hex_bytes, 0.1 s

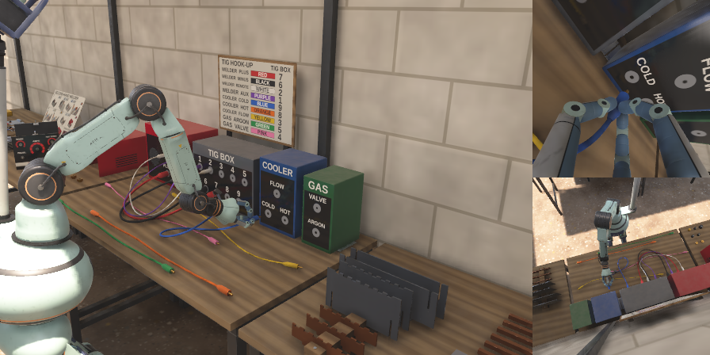R -53 709 1609, 70 46 55, 72 -47 -52, 8, tips 0 -16 145, 5 2 141, -12 9 146. Base. Camera 782, 0 33 94, 100 -1 0

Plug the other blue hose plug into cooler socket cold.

82580084881581D7FFFFF800800800800800800800800800800800800
